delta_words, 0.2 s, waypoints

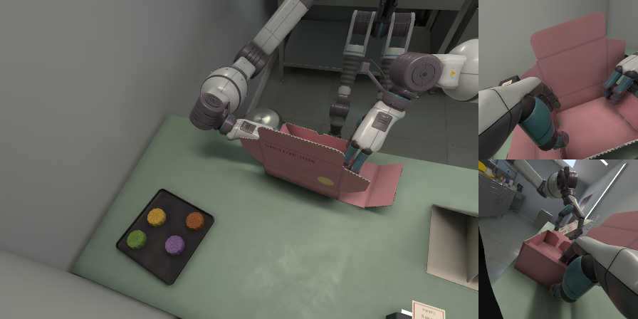R 7 737 508, 34 93 -14, 84 -37 -41, 28, tips 22 35 154, 30 83 155, 6 82 155. L 210 666 441, -26 96 8, 43 4 90, 61, tips 22 -19 153, 30 -99 155, 5 -101 154. Base. Camera 1654, -11 82 56, 99 14 0

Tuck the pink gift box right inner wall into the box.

R right 0 tipaway 0 close 3t500503499i500499500m500498499 L right 10 up 3 near 5 tipnear 4 cw 1 tipright 12 open 5t500504500i500498500m500500500 B500500500
